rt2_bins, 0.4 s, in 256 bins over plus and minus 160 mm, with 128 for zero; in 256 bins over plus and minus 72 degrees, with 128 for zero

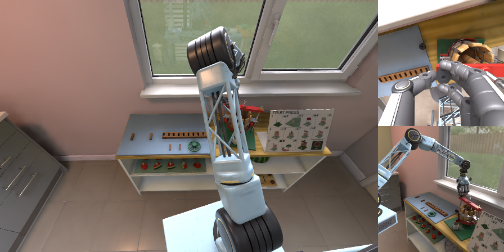R 752 -301 280, -1 0 -100, -52 -85 1, 28, tips 0 -21 174, 30 5 170, 0 31 178, -30 3 171. Camera 18 181 918, 66 -19 -72, -28 -96 0

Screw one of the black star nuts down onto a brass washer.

0 128 127 128 128 128 81 233 128 129 128 128 128 129 128 126 127 128 127 128
